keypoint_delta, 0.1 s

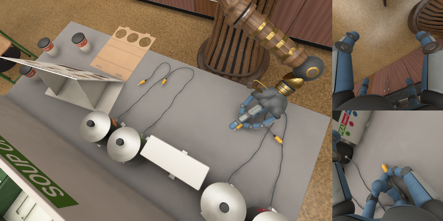R 196 746 226, -61 68 -40, 57 73 37, 95, tips 0 -141 158, 10 0 176, 0 -26 113, -9 0 176. L 860 340 447, 0 100 0, -94 0 34, 195, tips 0 110 179, 110 0 179, 0 -110 179, -110 0 179. Base. Camera 762, -17 91 37, 98 18 0

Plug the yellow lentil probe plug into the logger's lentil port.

R500500500498497498503503502t500500500i484500489m500500500r516500489 L500500500 B500500500
